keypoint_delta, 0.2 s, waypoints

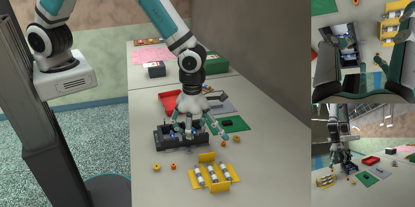R 86 446 540, 0 100 -1, -81 0 -58, 67, tips 0 -49 147, 111 -36 131, 23 31 146, -22 30 147, -113 -37 129. Base. Camera 555, -5 52 85, 100 9 0

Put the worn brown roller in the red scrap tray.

R491495529490499480509500528t500512500i502500498m493491500r507490500l500500500 B500500500
